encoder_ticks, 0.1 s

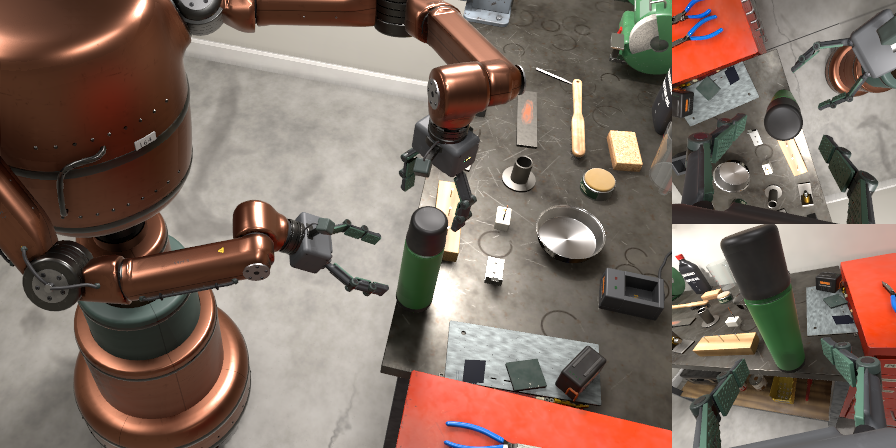R joints 45 -4 -50 76 -148 42 2, 499 372 134, 39 77 -50, 90 -44 0, 110. L joints 55 77 -36 82 -94 105 -63, 537 450 311, 0 0 -100, -98 -19 0, 110. Torso joints 564. Camera 1182 -180 1360, -52 34 -79, 52 86 3
2562,2007,1479,2909,361,2527,2065,110,2676,2920,1640,2979,982,3245,1332,110,564

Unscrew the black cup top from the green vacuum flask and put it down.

2566,1999,1478,2888,363,2516,2060,110,2669,2920,1639,2982,980,3237,1310,110,564
